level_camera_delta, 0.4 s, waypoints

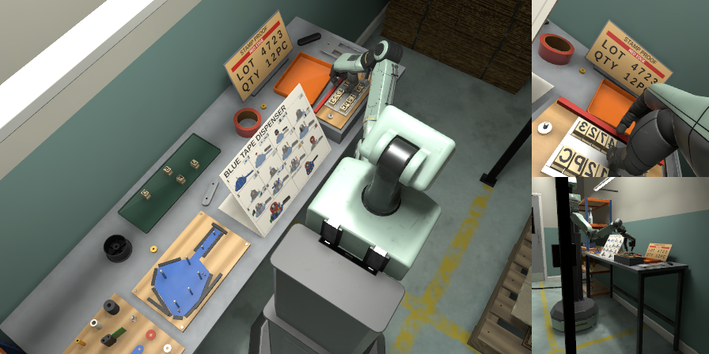R 245 1321 1129, -2 100 2, -78 -2 63, 13, tips 20 34 148, 21 79 150, 8 53 84, -14 48 77. Base. Camera 2296, -2 87 50, 100 2 0

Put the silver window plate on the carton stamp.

R500498500500501500500t499499500i500500500m499500504r500500502 B500500500
